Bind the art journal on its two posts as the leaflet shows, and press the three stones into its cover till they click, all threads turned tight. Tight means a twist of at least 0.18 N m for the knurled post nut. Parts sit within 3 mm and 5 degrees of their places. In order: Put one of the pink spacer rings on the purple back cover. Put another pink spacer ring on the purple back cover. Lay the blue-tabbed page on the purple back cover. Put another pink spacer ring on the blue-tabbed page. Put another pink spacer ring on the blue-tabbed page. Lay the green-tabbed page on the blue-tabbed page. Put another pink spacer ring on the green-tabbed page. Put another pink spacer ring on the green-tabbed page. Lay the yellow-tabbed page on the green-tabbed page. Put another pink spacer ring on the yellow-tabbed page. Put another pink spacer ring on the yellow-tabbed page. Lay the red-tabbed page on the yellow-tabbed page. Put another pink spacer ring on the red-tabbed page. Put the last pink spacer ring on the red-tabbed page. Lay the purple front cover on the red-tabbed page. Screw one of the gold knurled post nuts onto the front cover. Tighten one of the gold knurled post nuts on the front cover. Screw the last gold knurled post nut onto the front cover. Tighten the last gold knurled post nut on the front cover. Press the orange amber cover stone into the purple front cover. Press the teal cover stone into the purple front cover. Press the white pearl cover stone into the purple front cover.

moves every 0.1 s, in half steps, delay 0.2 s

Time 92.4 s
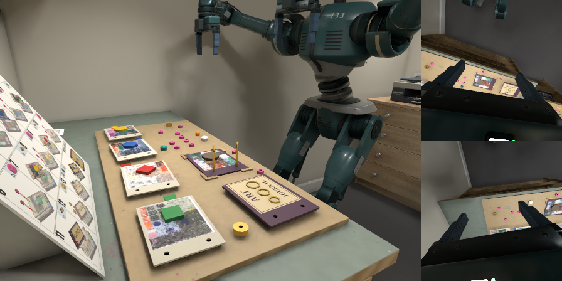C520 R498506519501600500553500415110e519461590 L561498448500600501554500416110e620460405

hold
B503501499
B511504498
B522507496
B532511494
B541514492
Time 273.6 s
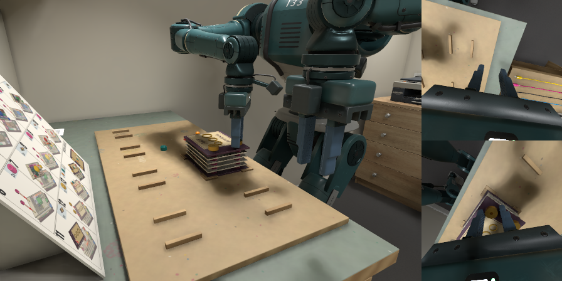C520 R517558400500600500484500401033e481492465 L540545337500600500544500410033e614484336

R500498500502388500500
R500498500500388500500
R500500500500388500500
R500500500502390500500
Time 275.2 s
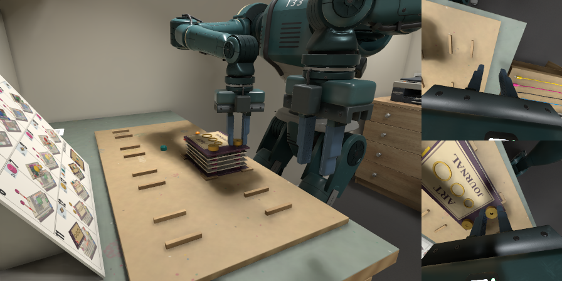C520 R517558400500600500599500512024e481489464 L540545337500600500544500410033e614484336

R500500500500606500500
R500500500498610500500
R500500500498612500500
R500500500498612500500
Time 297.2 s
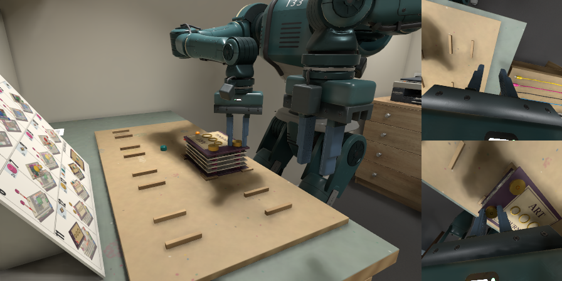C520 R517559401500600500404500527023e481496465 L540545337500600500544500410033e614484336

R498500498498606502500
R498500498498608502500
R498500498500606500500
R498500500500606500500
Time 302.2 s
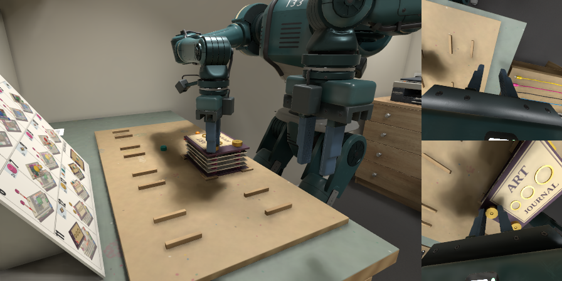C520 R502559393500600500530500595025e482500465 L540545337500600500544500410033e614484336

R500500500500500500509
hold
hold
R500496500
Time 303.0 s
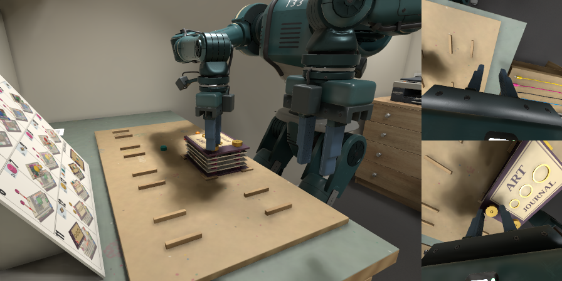C520 R502556393500600500531500595034e482499465 L540545337500600500544500410033e614484336

R491466553500460500500
R489490567500428500500
R485508581502414500500
R483518591502412500500
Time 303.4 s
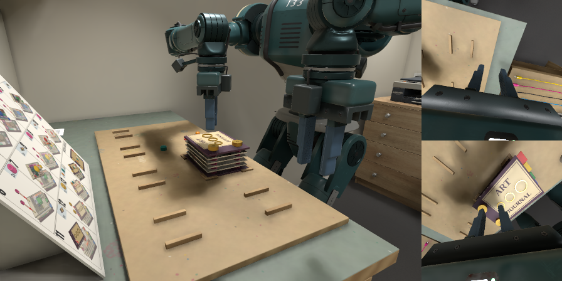C520 R501547402500600500510500600028e477495471 L540545337500600500544500410033e614484336

R485524595502414500500
R484524597502414500500
R484524597502416500500
R484524597502416498500
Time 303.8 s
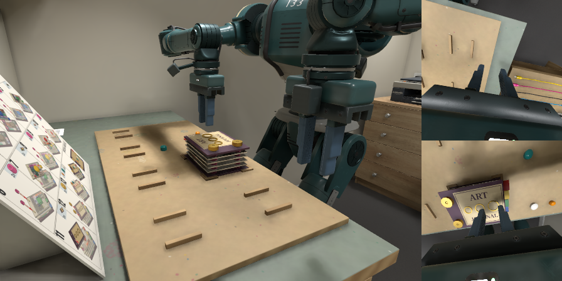C520 R497551422499600500447500585028e468495488 L540545337500600500544500410033e615484336

R484526597502414498500
R484524597502414500500
R484524599502416500500
R484524599502414500500
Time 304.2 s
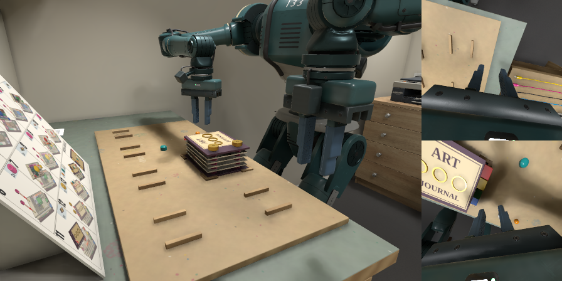C520 R494556444500600500407500536028e464496509 L540545337500600500544500410033e615484336

R486526589502414500500
R487528579502418500500
R490530557502446498500
R495530536502478498500
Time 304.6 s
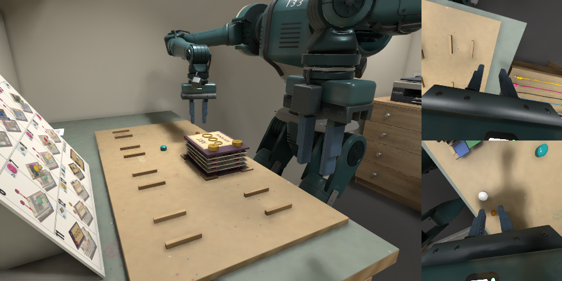C520 R491561464499600500404499472028e466495531 L540545337500600500544500410033e615484336

R498518516500494500500
R499506506
hold
hold
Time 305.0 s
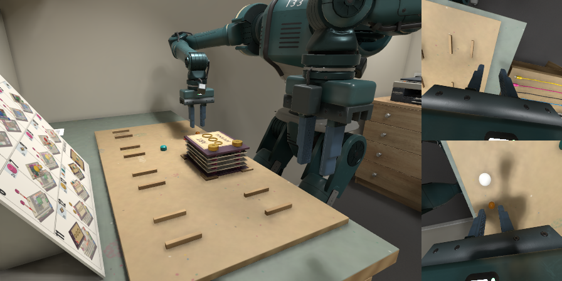C520 R490566471500600500410500456028e469496541 L540545337500600500544500410033e615484336

R500516498
R500530498
R500532498
R500528500
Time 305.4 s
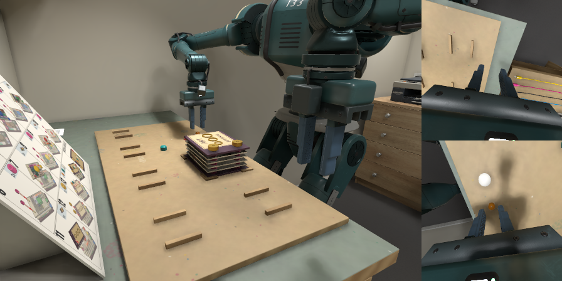C520 R490569471500600500410500456028e470496541 L540545337500600500544500410033e614484336

R500518500
hold
hold
R500500500500500500479
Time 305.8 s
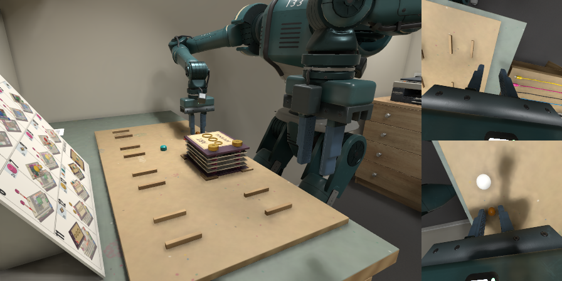C520 R490574470500600500410500456028e470499540 L540545337500600500544500410033e614484336

hold
hold
hold
R500496500
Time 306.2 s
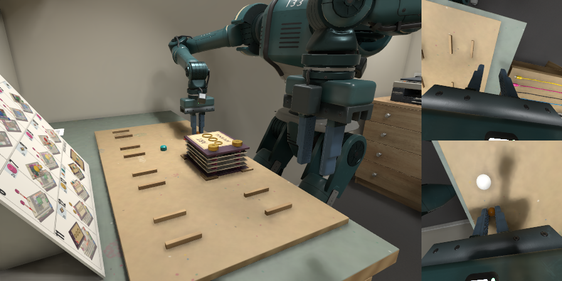C520 R490574470500600500410500456015e470500540 L540545337500600500544500410033e614484336

R500480500
R500460498e496476499
R504444484e490470484
R509434467e485474466
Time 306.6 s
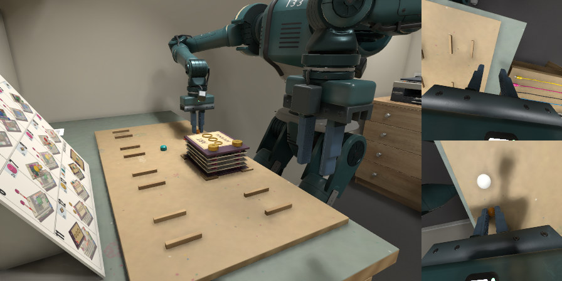C520 R490571470500600500410500456015e470499540 L540545337500600500544500410033e614484336

R515444437e477484434
R518462416e475486404
R519476404e481494390
R522484400500502500500
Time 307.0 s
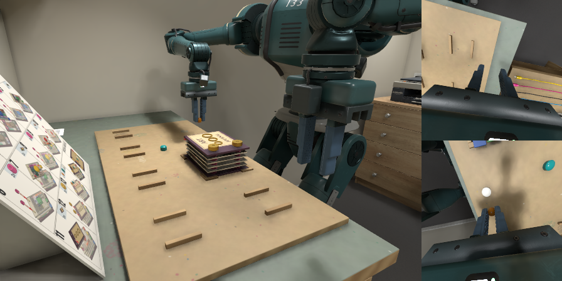C520 R492558460500600500410500456015e466493532 L540545337500600500544500410033e614484336

R524488400
R524488400
R522488400498500500500
R522488400
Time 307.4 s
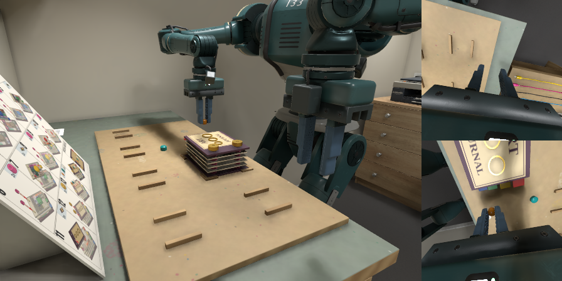C520 R497555439500600501410500457015e464493508 L540545337500600500544500410033e614484336

R522490400
R521494408
R516506430
R508516457
